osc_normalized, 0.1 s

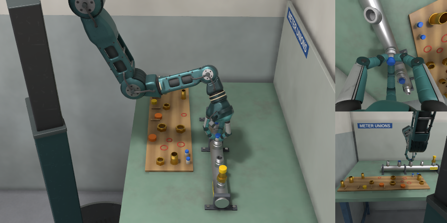R 459 -215 939, 1 0 -100, -26 96 0, 16, tips 0 -16 152, 14 8 152, -14 8 152. Base. Camera -158 -1288 1960, 29 75 -60, 93 -36 0

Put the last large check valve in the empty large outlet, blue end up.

[0.003, -0.001, 0.010, 0.000, 0.000, 0.000, 0.98, 0.000, -0.018, 0.010, 0.022, 0.016, 0.015, -0.021, 0.015, 0.018, 0.000, 0.000, 0.000]
